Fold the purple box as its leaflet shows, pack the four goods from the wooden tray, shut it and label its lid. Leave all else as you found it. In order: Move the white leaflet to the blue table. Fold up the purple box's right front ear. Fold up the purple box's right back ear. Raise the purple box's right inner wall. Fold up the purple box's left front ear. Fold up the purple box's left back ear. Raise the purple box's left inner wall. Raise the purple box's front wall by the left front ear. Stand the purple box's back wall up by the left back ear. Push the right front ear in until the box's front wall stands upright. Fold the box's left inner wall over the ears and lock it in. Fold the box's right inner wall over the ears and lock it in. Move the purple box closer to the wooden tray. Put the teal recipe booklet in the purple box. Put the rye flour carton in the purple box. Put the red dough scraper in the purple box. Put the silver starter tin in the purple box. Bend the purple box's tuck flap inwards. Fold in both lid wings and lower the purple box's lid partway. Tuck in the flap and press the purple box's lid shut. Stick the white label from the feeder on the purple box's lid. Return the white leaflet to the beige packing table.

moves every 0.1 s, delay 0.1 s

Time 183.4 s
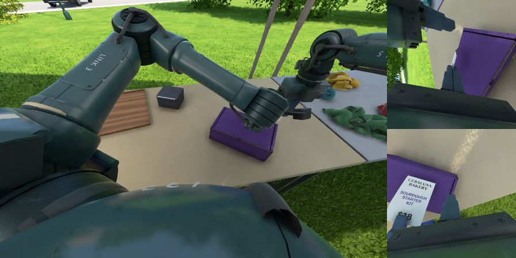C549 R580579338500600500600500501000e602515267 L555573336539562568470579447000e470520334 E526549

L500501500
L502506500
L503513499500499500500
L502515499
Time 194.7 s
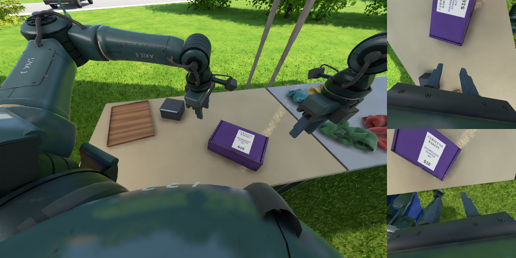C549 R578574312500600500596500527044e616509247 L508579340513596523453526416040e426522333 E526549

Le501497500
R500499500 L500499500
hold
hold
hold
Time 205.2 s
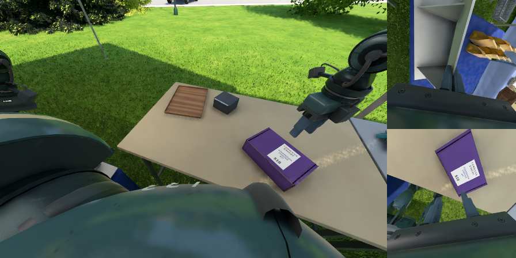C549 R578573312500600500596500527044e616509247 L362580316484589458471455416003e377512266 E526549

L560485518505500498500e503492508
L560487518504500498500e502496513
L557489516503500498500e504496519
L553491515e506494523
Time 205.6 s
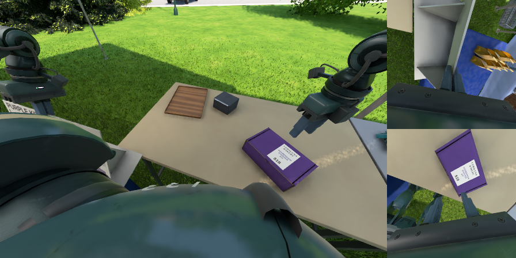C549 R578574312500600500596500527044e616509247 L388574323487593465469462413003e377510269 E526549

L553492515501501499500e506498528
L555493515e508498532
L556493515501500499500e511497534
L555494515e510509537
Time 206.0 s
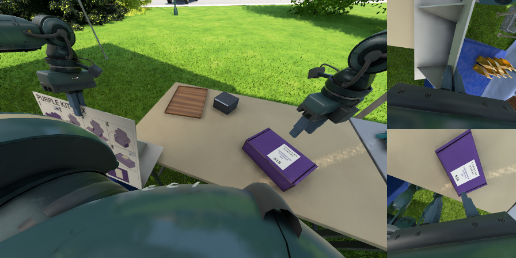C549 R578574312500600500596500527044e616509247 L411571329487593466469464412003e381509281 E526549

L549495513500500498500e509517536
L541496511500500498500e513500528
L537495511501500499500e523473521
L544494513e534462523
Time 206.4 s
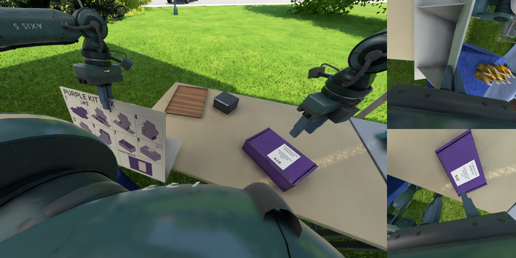C549 R578573312500600500596500527044e616509247 L433569335488594468468466412003e389507298 E526549

L554493515501501499500e543464528
L557494516501501499500
L554494515502500499500
L549495514502500499500
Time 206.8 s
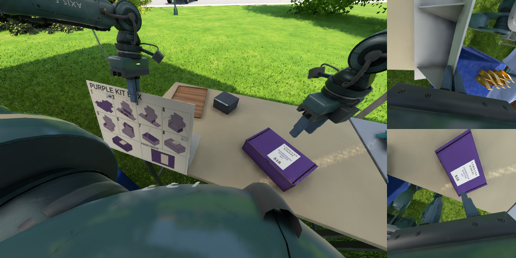C549 R578573312500600500596500527044e616508247 L453566341489594469468467411003e403496308 E526549

L545495514e537493521
L549499520498501501500e545503529
L555504528494501502500e556518539
L547513527490501503500e554532539
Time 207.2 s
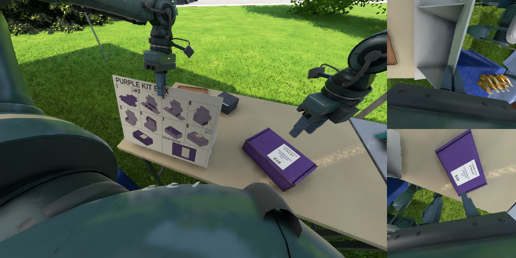C549 R578573312500600500596500527044e616509247 L474565349487594467468465412003e422493319 E526549

L531521522487501504500e544541532
L515519513489500503500e528537522
L506510505e511519510
Le500505502
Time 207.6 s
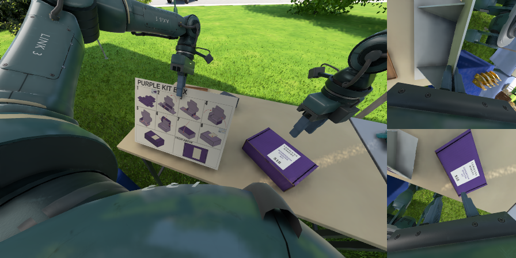C549 R578573312500600500596500527044e616508247 L486572357483586453469450419003e441508332 E526549

hold
hold
L500504501
L500509500499500501500
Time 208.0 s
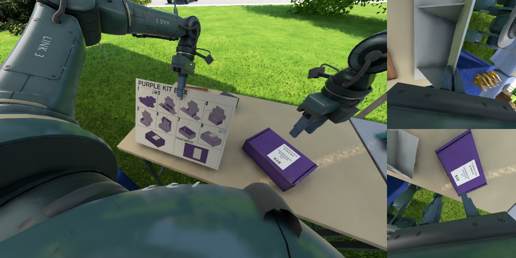C549 R578574312500600500596500527044e616509247 L486573357483587453469450419003e441510333 E526549

L500511500
L500510500
hold
hold
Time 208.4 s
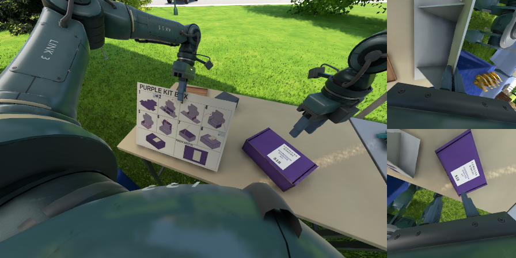C549 R578574312500600500596500527044e616509247 L486578357482587453470450419003e442511334 E526549

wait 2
L500500500
L500502500
L500504500
L500505500
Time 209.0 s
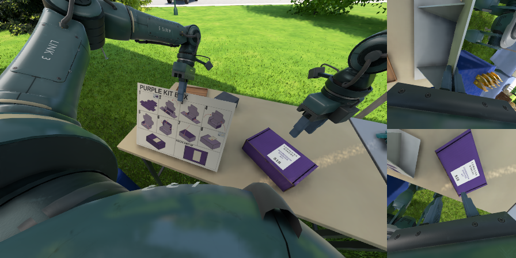C549 R578574312500600500596500527044e616509247 L486578357482587453470450419003e442512334 E526549

L500505499
L499505499
L499505500
L500499500
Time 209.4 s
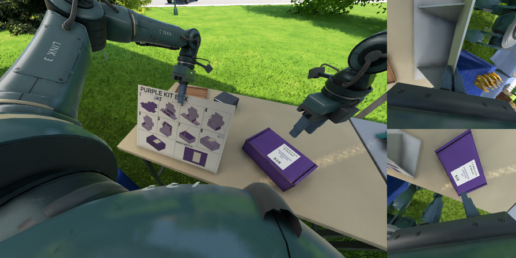C549 R578574312500600500596500527044e616509247 L486581357482586453470450419003e443513335 E526549

hold
L500499500
hold
hold
hold
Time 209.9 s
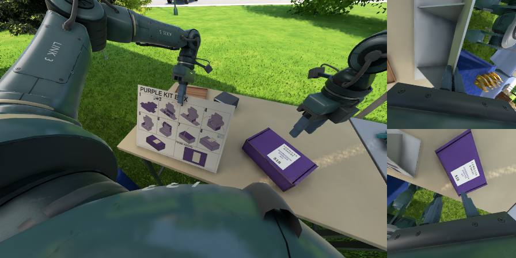C549 R578574312500600500596500527044e616509247 L486580357482586453470450419003e442512334 E526549

hold
L501501500500501499500
L500503500500501499540
L500503500500500499540
L500502500500500499540
L500500500500500499540
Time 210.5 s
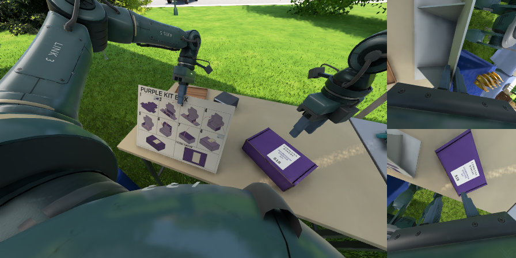C549 R578574312500600500596500527044e616509247 L486581357482586453469450419012e443513335 E526549

L500500500501500500539
hold
L500500500500500500500
hold
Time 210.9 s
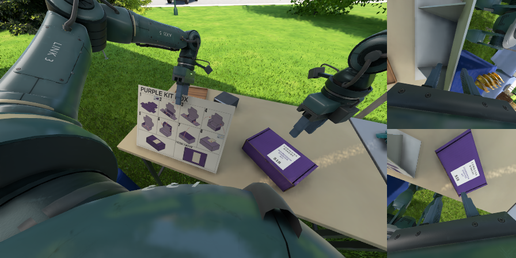C549 R578574312500600500596500527044e616509247 L486581357482587454469450419048e442513334 E526549

hold
hold
L500498500
L501486502
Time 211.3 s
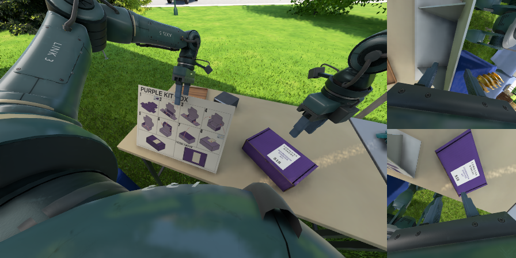C549 R578574312500600500596500527044e616509247 L486581357482587453469450419060e442513334 E526549

L502473504e499495498
L502467503e498495498
L500466502e498493497
L499463498e496488494
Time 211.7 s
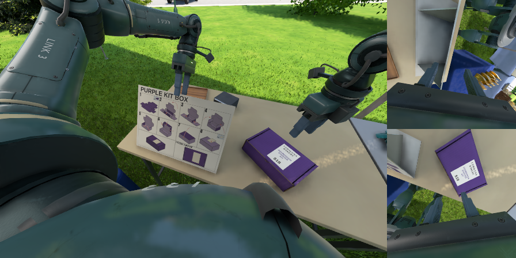C549 R578574312500600500596500527044e616509247 L486570358482587454469450419060e442511334 E526549

L497460492503501499500e488483491
L494464484510502496500e472477485
L491470477516503492500e456477478
L489472473519503491500e450482474
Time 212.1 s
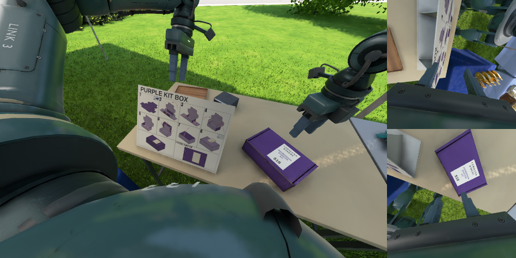C549 R578574312500600500596500527044e616509247 L484552352487594467464465414060e430501327 E526549

L489472472520503491500
L489472472520504491500
L490475474518504492500
L494484484511502495500
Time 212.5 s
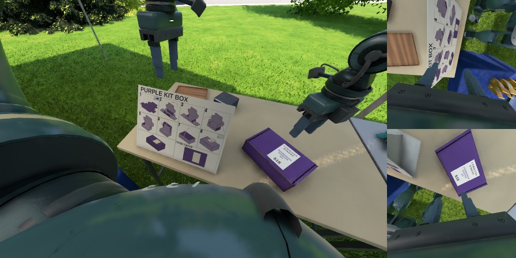C549 R578573312500600500596500527044e616509247 L479542341498600494457494410060e414497317 E526549

hold
hold
hold
hold
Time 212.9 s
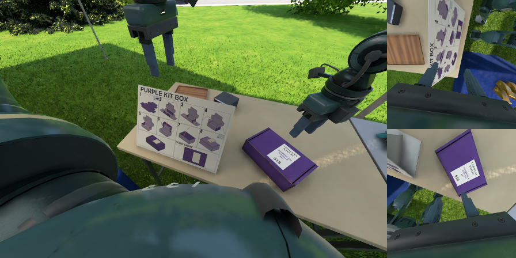C549 R578574312500600500596500527044e616509247 L478539339501600501456501410060e409497313 E526549

hold
hold
hold
hold
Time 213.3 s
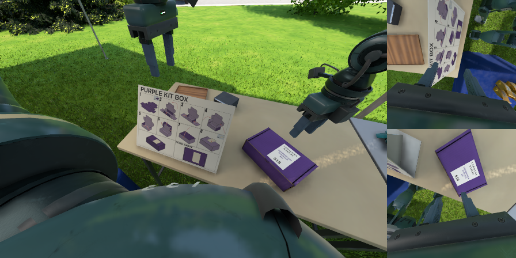C549 R578573312500600500596500527044e616509247 L478539339501600500456501410060e409497313 E526549

hold
hold
hold
hold
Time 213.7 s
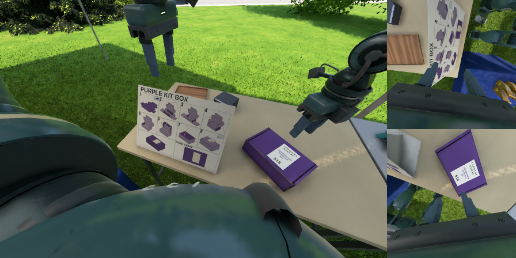C549 R578573312500600500596500527044e616509247 L478539339501600500456501410060e409497314 E526549

hold
hold
hold
hold
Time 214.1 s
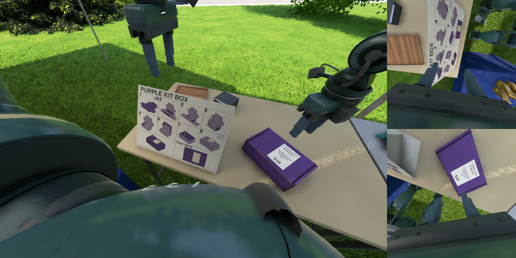C549 R578573312500600500596500527044e616509247 L479539339501600500456501410060e409497314 E526549

done
